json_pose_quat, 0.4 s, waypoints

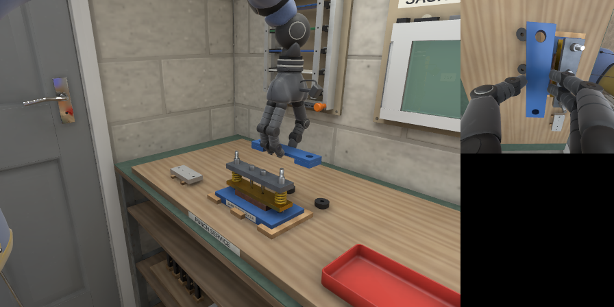R 801 88 931, -4 -1 -100, -94 -34 4, 38, tips 0 -30 176, 15 30 178, -15 30 178. Camera 450 -556 1170, 29 90 -34, 95 -32 -2
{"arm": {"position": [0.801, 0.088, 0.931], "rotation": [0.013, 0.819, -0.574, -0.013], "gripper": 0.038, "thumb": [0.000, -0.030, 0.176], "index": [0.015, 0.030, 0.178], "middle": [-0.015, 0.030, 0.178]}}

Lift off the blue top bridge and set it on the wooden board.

{"arm": {"position": [0.942, 0.114, 0.867], "rotation": [0.012, 0.819, -0.574, -0.010], "gripper": 0.023, "thumb": [0.000, -0.004, 0.165], "index": [0.015, 0.008, 0.171], "middle": [-0.015, 0.008, 0.171]}}
